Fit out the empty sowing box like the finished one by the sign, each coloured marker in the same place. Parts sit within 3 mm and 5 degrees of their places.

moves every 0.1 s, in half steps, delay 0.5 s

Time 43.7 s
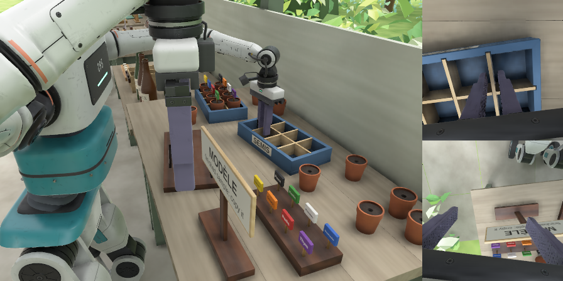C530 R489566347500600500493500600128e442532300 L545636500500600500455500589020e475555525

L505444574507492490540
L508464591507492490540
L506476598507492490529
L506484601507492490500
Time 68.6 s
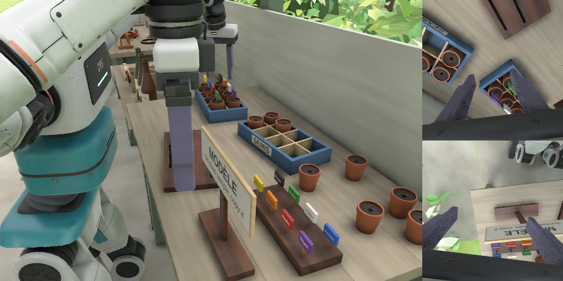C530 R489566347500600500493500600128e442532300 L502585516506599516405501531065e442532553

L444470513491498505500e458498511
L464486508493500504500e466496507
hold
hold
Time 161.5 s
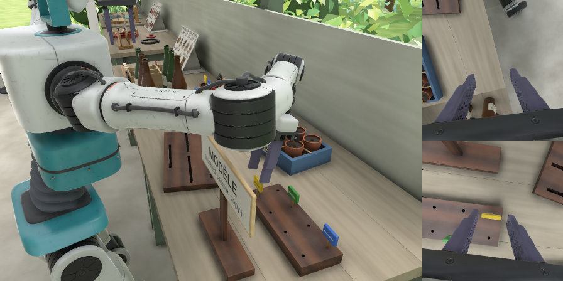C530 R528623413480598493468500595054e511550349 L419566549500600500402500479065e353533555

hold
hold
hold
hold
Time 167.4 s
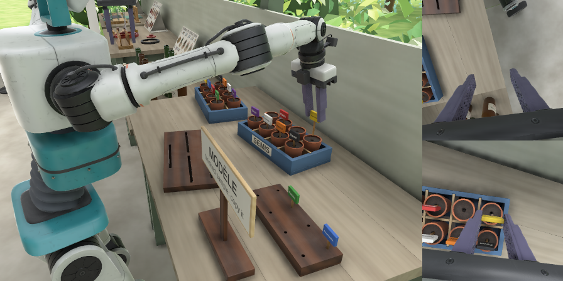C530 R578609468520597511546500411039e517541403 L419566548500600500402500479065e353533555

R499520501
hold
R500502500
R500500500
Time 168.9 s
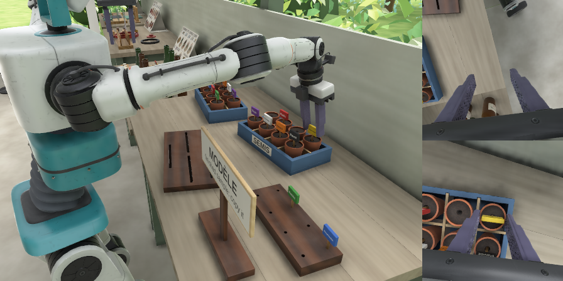C530 R578619468521597510546500411050e517544403 L419566549500600500402500479065e353533555

R467468432494504520500
R460488412492506524500
R457502406490506525500
R454508403489506526500
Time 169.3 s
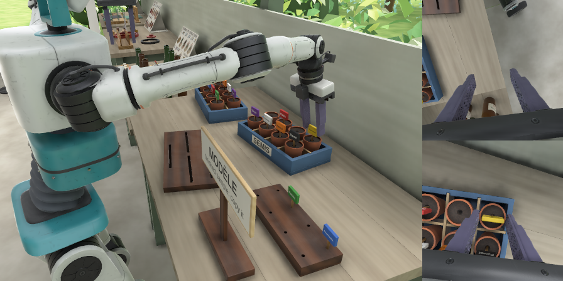C530 R578615468520597511546500411054e517541403 L420566549500600500402500479065e353533555

R454510403489506526500
R454508403490506525500
R454508403488506525500
R454508403488506525500
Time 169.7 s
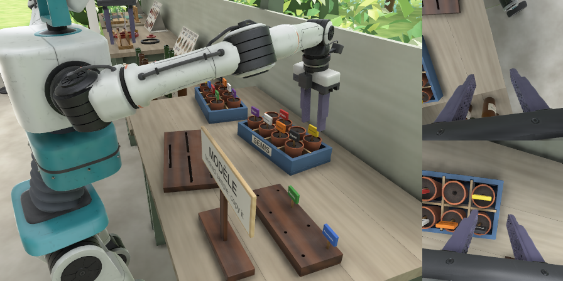C530 R571609453507600506543502410054e518538390 L420566549500600500402500479065e353533555

R454508403489506526500e492504450
R454510403488506525500
R457512409489504524500
R466518428489504521500
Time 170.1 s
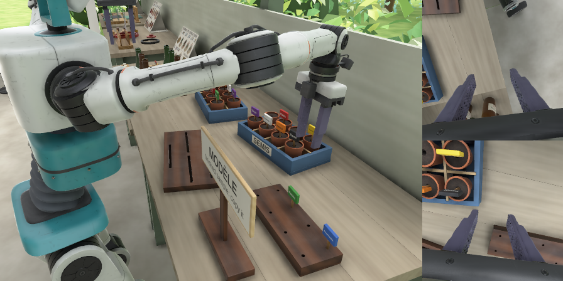C530 R561610431489599498538503408054e518539376 L420566549500600500402500479065e353533555

R478524452492504515500
R490516477494502508500
R496506493497500503500
R499500501
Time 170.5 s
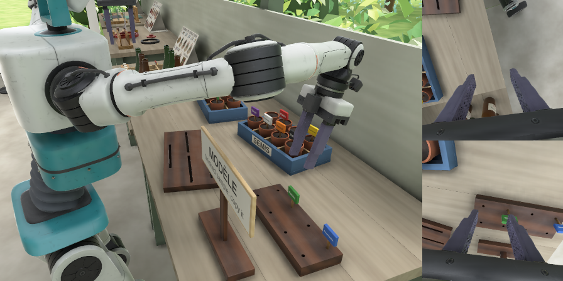C530 R551612410471595491533501406054e516541365 L419566549500600500402500479065e353533555

hold
R501504501
R501524501
R504544502
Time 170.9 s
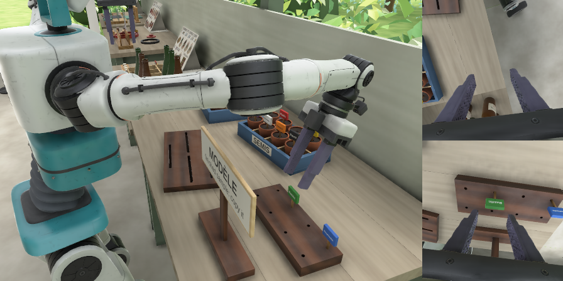C530 R547616401461591487531500405054e516543363 L420566549500600500402500479065e353533555

R504548502
R501542501500498500460
R500526500500498500460
R500512500501500499460
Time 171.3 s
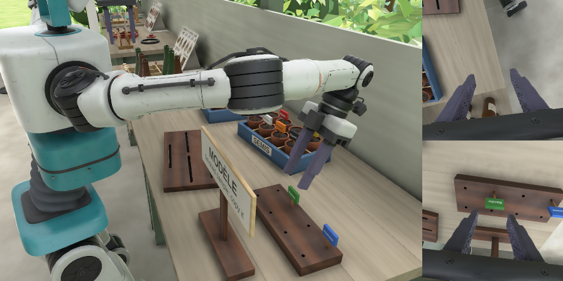C530 R547617401462591487532500405054e516544363 L419566549500600500402500479065e353533555

R500504500501500499460
R500502500500500500490
R500502500500500500490
R500502500500500500490
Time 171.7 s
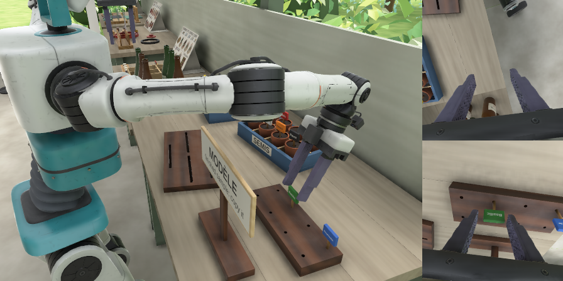C530 R548627401461591486532500405054e517548365 L420566549500600500402500479065e353533555

hold
hold
hold
hold
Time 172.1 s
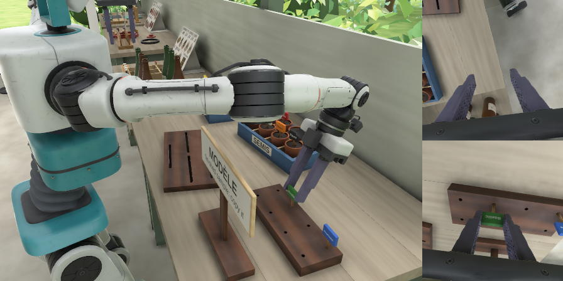C530 R548627401461591487532500405039e517548365 L419566549500600500402500479065e353533555

R500470500
R500438500500498500500
R501434501500486500500e494468503
R501446501500470500500
R502452509500464500500
R502454514500462500500
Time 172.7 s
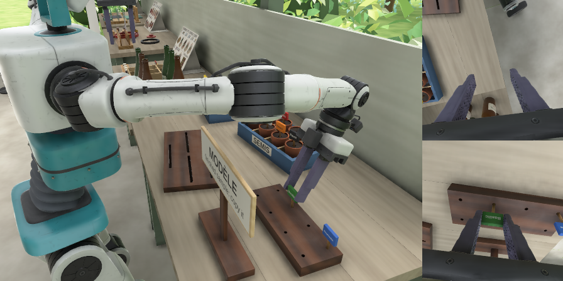C530 R548625401461591487532500405039e517547364 L420566549500600500402500479065e353533555

R502456523499462499500
R502460528499464499500
R503464533500464500500
R504470537500462500500
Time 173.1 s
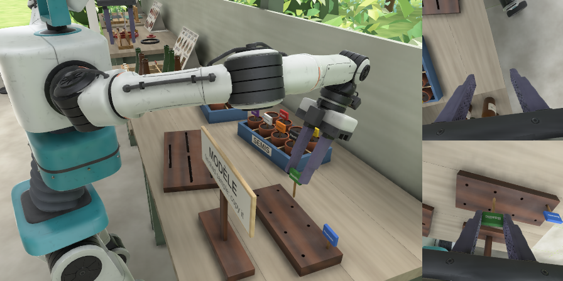C530 R548612402465592480549500413039e516541366 L420566549500600500402500479065e353533555

R504476543500462500500
R504478543500464500500
R504480543500464500500
R504482545499462499500
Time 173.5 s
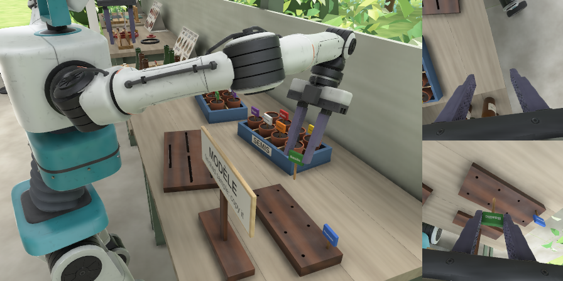C530 R549603408473592471572500431039e516536372 L419566549500600500402500479065e353533555

R504486548499462499500
R505488550501464499500e494486541
R505492550501464499500e493486539
R504492548500464500500
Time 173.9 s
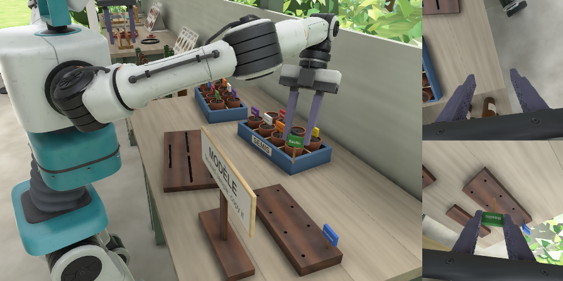C530 R549597418482592464589500455039e517533382 L419566549500600500402500479065e353533555

R505492550499462499500
R505494550500462497500
R504496551501464499500
R504496551500464500500
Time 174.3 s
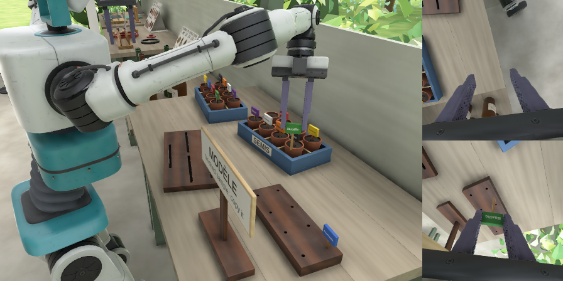C530 R550595429494592461598499482039e515531391 L419566549500600500402500479065e353533555

R506496551499462499500
R505498553500462497500
R505500553501464499500
R503500554500462500500
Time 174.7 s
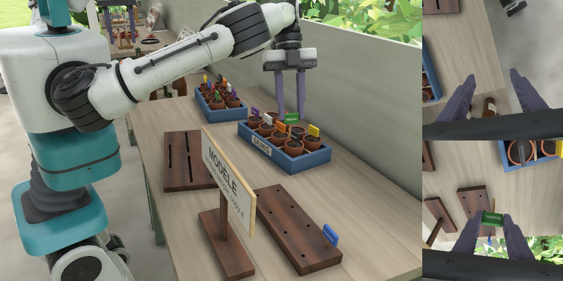C530 R551593440506592460599498511039e514530399 L419566549500600500402500479065e353533555

R505500553499462499500
R505500553499464499500
R503500554500464500500
R503500554501462499500
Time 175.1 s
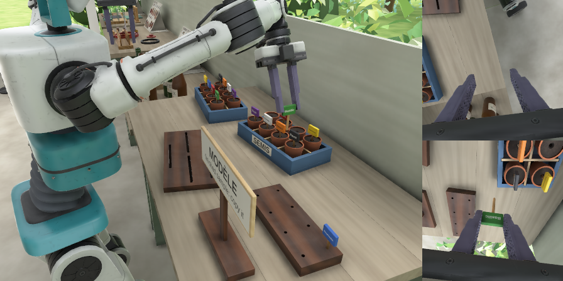C530 R552593452518591464592497539039e512529406 L419566549500600500402500479065e353533555

R503500554500462497500
R502500555499462499500
R503500554499464499500
R503500554501464499500
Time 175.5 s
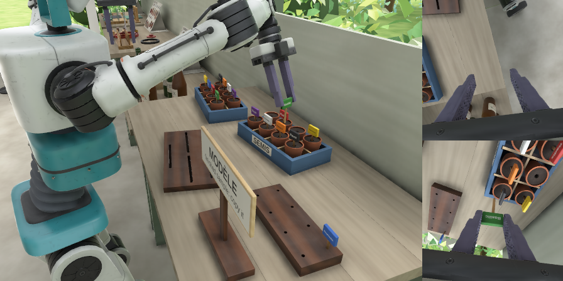C530 R553593464528591470577498564039e510530413 L419566549500600500402500479065e353533555

R502500555501462499500
R502502555499462499500
R502504555499462499500
R502504555500462497500
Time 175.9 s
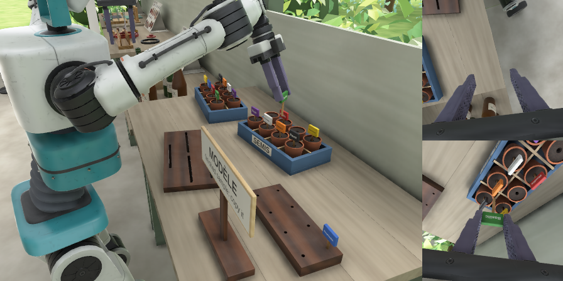C530 R554593476537590478555497583039e508531418 L419566549500600500402500479065e353533555

R502506555500464497500
R501508554499464499500
R501510554499462499500
R501514554501462499500
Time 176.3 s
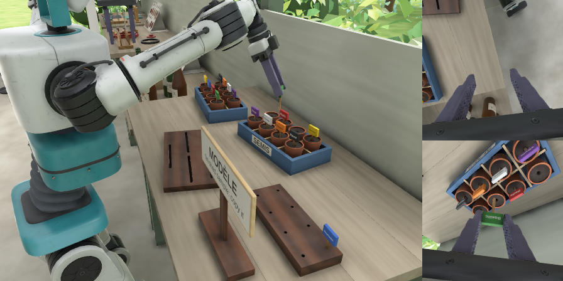C530 R554593488542590490528498596039e506532423 L419566549500600500402500479065e353533555

R499520552501464499500
R501524548499464499500
R500530544499462499500
R498536537500464497500
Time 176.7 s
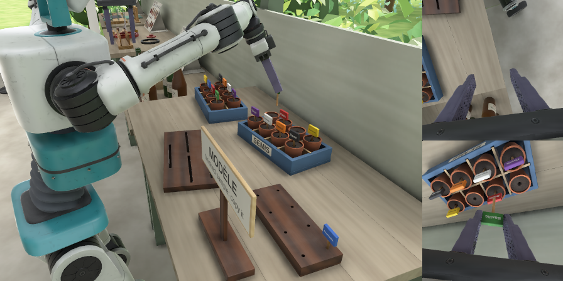C530 R554595501545590501500499600039e504535427 L419566549500600500402500479065e353533555

R499534520500470497500
R500528508500476500500
R500516503
hold
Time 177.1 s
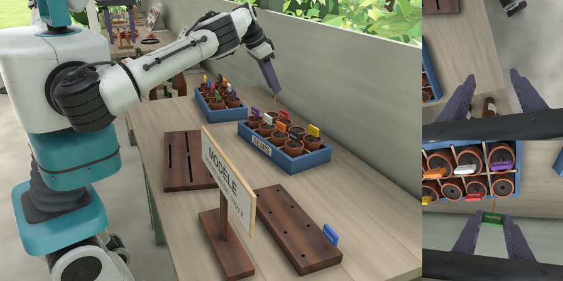C530 R554600512543589514471499596039e504540430 L419566549500600500402500479065e353533555

R499500501500500500500
hold
R500502500
R500516497
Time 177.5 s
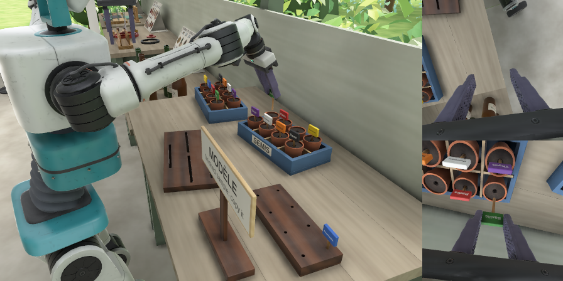C530 R554606514540589521455500589039e506543428 L420566548500600500402500479065e353533555

R500530497
R501532499
R499528499
R497526500
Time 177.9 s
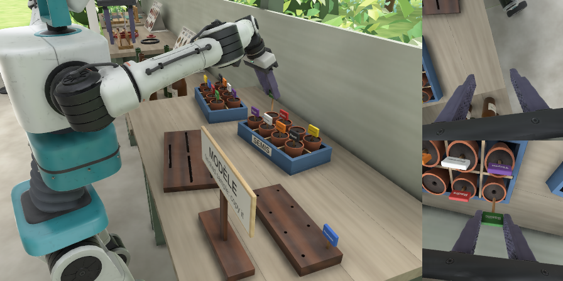C530 R554607515540589521455500589039e506543428 L419566549500600500402500479065e353533555

R500528500
R500526500
R500520500
R500510500
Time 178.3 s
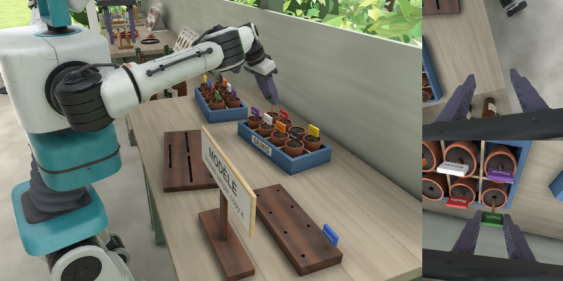C530 R554613514540589521455500589039e507546428 L420566549500600500402500479065e353533555

R500504500
hold
hold
R500500500500500500511
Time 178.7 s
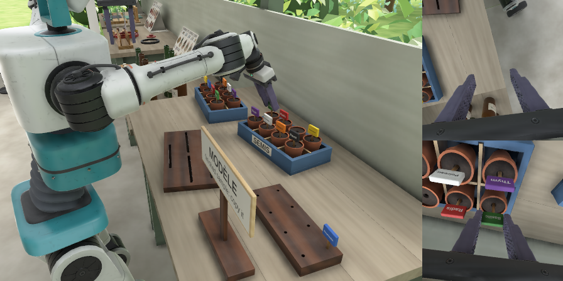C530 R554618514540589521455500589039e507548428 L420566549500600500402500479065e353533555

hold
hold
hold
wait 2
R500494500
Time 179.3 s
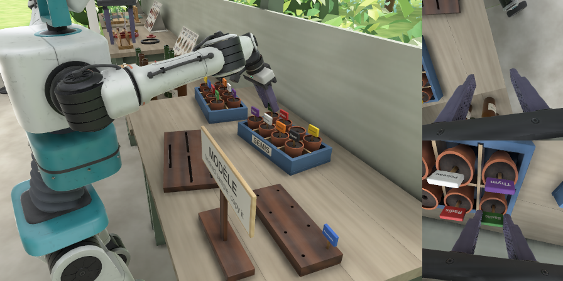C530 R554619514540589521455500589039e507549428 L419566549500600500402500479065e353533555

R500468500
R500444497499502499504
R504448480499514499500
R504466463501528499500e502466485
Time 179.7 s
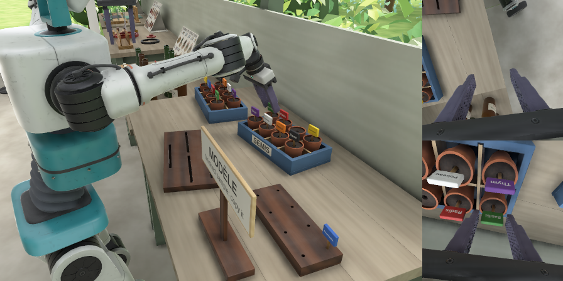C530 R554619514540589521455500589050e507549428 L419566549500600500402500479065e353533555

R506482448501534499500
R505492441500536497500
R505498441500536497500
R505500441501536499500
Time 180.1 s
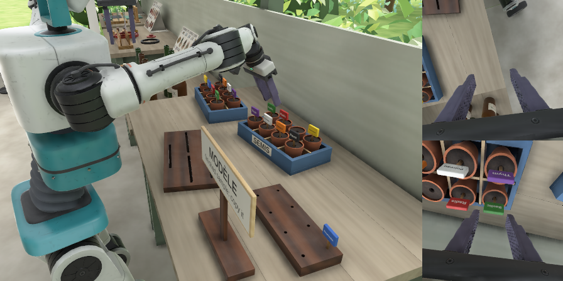C530 R554610512542589519459500591050e507544427 L419566549500600500402500479065e353533555

R505502438501536499500
R504502439501536499500
R505502441501536499500
R504502439501536499500
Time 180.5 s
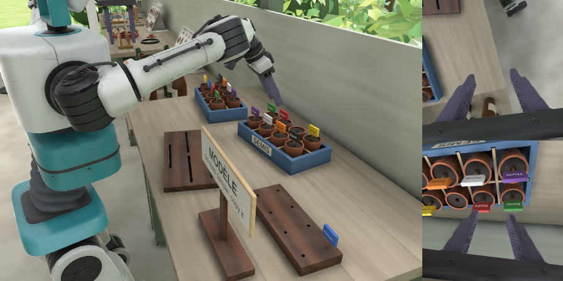C530 R555607500547588508485500599054e509538422 L419566549500600500402500479065e353533555

R502502441501536499500
R502502441501536499500
R502502441501536499500
R502502441503536497500
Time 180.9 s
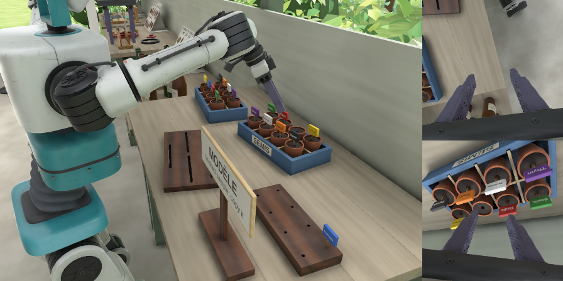C530 R556608487549587496513498599054e511536417 L419566549500600500402500479065e353533555

R501502439504536499500
R501502439503536500500
R501502442503536500500
R501502442503536497500
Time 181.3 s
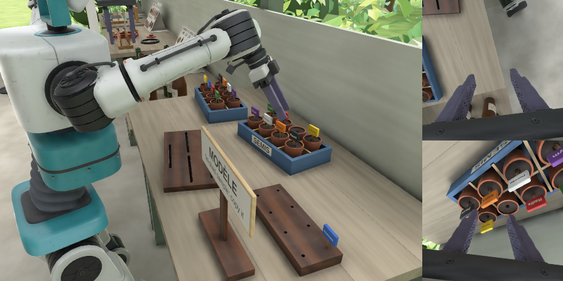C530 R557608473548586484540495592054e512535412 L419566549500600500402500479065e353533555

R502502441503536497500e504494475
R501504442504536499500
R501502442504536499500
R501502442504536499500
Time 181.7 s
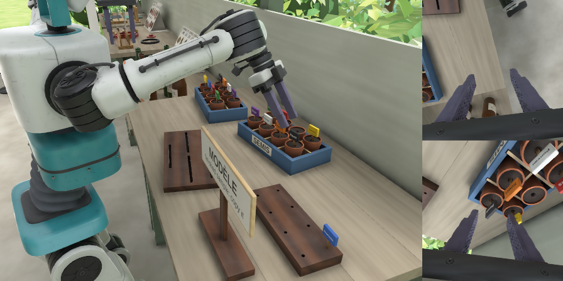C530 R557608460542587474564492577054e514534405 L419566549500600500402500479065e353533555

R500502443504534499500
R500502443506534500500
R500502443506536500500
R500502443504536499500
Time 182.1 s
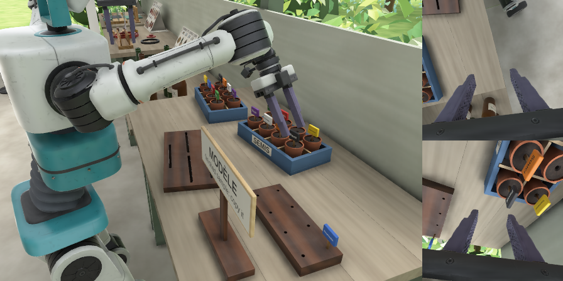C530 R558609447535587466582489556054e515534399 L419566549500600500402500479065e353533555

R500504443504536499500
R500504443506536500500
R500502443506534500500
R501502445506534500500
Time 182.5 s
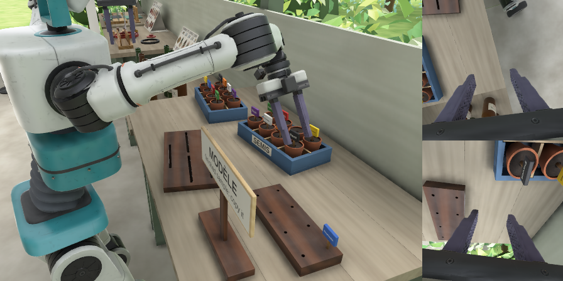C530 R558609434526588461594486531054e517534390 L419566549500600500402500479065e353533555

R499502446507536499500
R499502446506536497500
R501502445504534499500e493500460
R501504445506536500500
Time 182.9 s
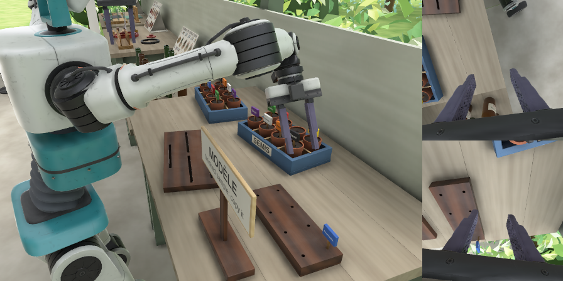C530 R558610421515590459599485503054e517535381 L420566549500600500402500479065e353533555

R499502446508536500500
R499502446507534499500
R501502448507534499500
R501504448507536499500
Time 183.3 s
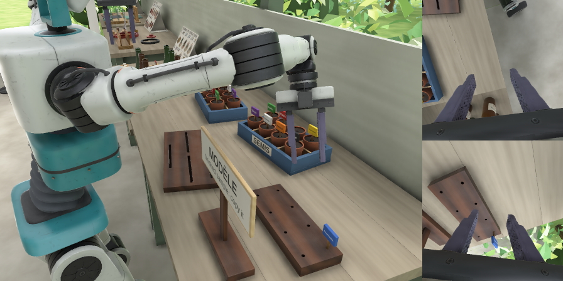C530 R558611409505592461596484476054e516536372 L419566549500600500402500479065e353533555

R501504448508536500500
R501502448508534500500
R501502448507534499500
R501502448507534499500
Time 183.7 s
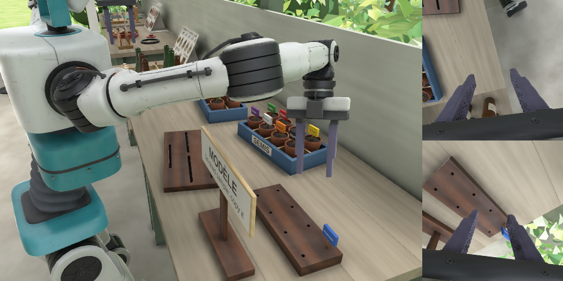C530 R558611397495594467585486449054e514538361 L419566549500600500402500479065e353533555

R502504449508534500500
R502504449508534500500
R501508450508534500500
R502510452508534500500
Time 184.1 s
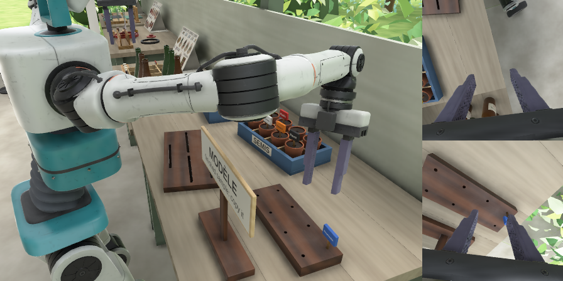C530 R558612385488596476568490427054e511541351 L419566549500600500402500479065e353533555

R503516465506528500500
R502518479506520500500
R500512492503510500500
R500504497
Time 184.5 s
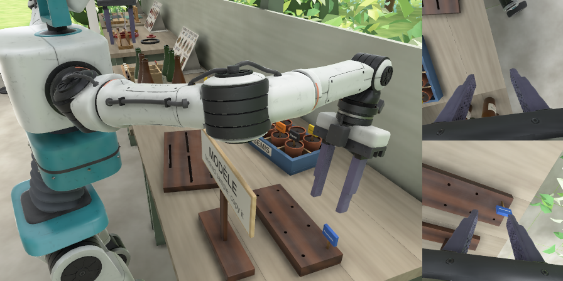C530 R558613374482597487546496411054e507545343 L419566549500600500402500479065e353533555

hold
hold
R501524501
R504548504500498500500e503502506
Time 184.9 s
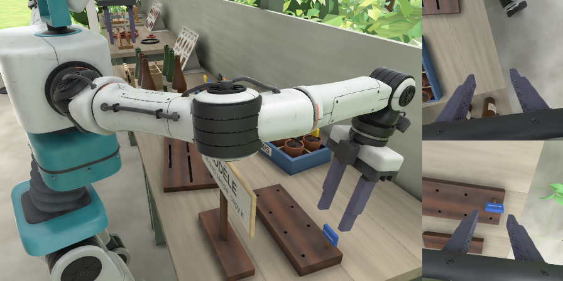C530 R559616368480598494531500405054e505547340 L420566549500600500402500479065e353533555

R504550502
R503538500500498500460
R500526500500500500460
R500512500501500499460
R500504500501500499460
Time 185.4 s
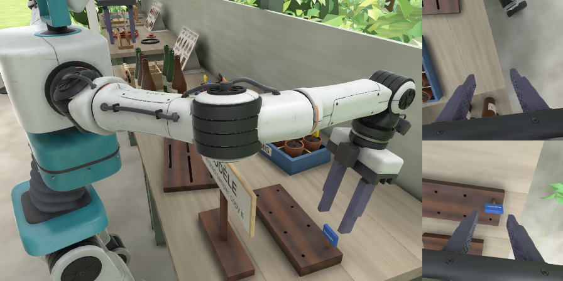C530 R559620368480598493532500405054e505548340 L419566549500600500402500479065e353533555

hold
hold
hold
hold
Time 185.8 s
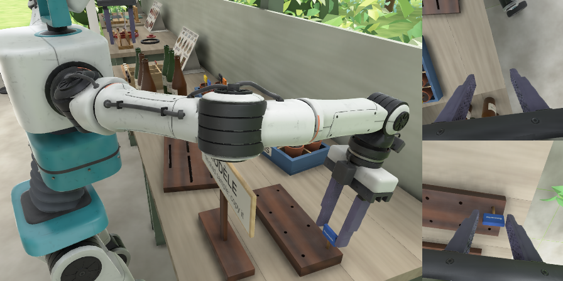C530 R559627368480598493532500405039e506549341 L419566549500600500402500479065e353533555

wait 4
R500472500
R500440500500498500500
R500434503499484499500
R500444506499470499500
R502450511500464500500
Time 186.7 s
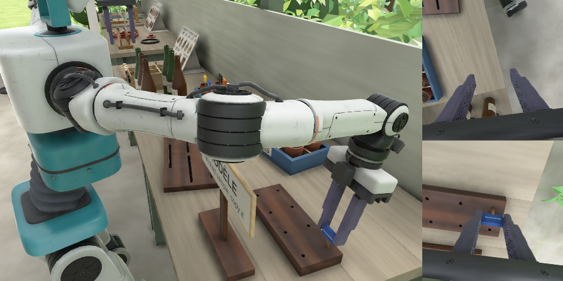C530 R559627368480598493533500405039e506549341 L419566549500600500402500479065e353533555

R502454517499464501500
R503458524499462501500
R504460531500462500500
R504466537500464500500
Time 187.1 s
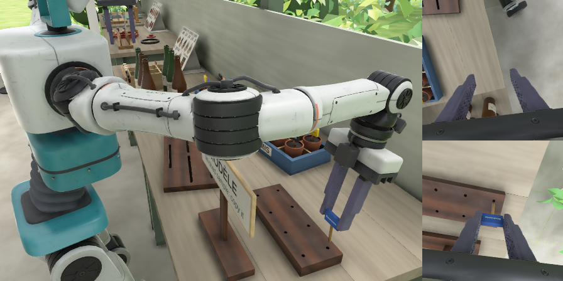C530 R560615369483598491544500410040e505546340 L419566549500600500402500479065e353533555

R504470540500464500500
R504474543500462500500
R505478547501462499500
R504482548501464499500
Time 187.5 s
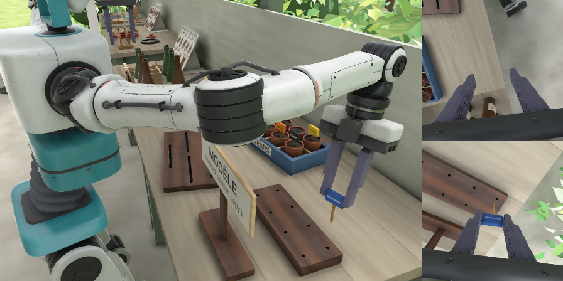C530 R560605374486598486568499426039e507543344 L419566549500600500402500479065e353533555

R504484548500464500500
R506486548500464500500
R506488551501464499500
R506490551500462497500
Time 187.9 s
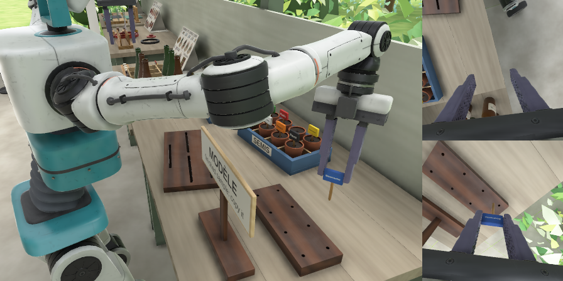C530 R561599384491598483586499449039e509539349 L419566549500600500402500479065e353533555

R505492550499462499500
R505494550500464500500e507484531
R506494551501464499500
R506494551500464497500
